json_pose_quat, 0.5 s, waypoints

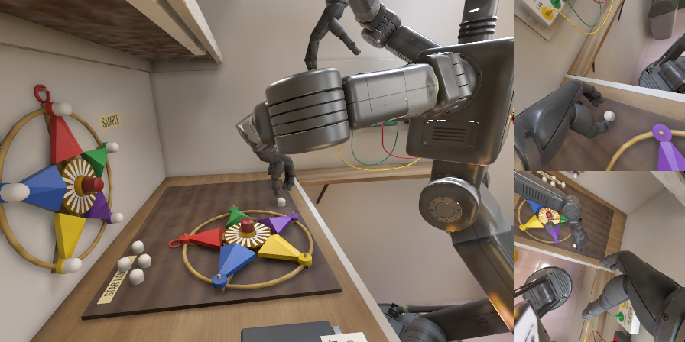R 270 155 1271, -33 -24 -91, 78 48 -40, 96, tips 15 -12 123, 21 106 124, 4 106 125, -13 107 122, -28 104 102. L 339 297 923, 0 0 -100, -17 99 0, 38, tips 15 -20 124, 23 -73 126, 7 -73 125, -10 -40 66, -22 -40 59. Base. Camera -117 823 1211, 69 -65 -31, -69 -72 -4
{"right": {"position": [0.270, 0.155, 1.271], "rotation": [0.088, -0.473, -0.856, 0.188], "gripper": 0.096, "thumb": [0.015, -0.012, 0.123], "index": [0.021, 0.106, 0.124], "middle": [0.004, 0.106, 0.125], "ring": [-0.013, 0.107, 0.122], "little": [-0.028, 0.104, 0.102]}, "left": {"position": [0.339, 0.297, 0.923], "rotation": [0.002, 0.084, -0.996, -0.002], "gripper": 0.038, "thumb": [0.015, -0.020, 0.124], "index": [0.023, -0.073, 0.126], "middle": [0.007, -0.073, 0.125], "ring": [-0.010, -0.040, 0.066], "little": [-0.022, -0.040, 0.059]}, "base": [0.000, 0.000, 0.000]}

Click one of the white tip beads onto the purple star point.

{"left": {"position": [0.341, 0.298, 0.901], "rotation": [-0.002, 0.093, -0.996, 0.000], "gripper": 0.024, "thumb": [0.016, -0.032, 0.122], "index": [0.023, -0.066, 0.125], "middle": [0.006, -0.066, 0.124], "ring": [-0.010, -0.040, 0.065], "little": [-0.021, -0.039, 0.058]}}
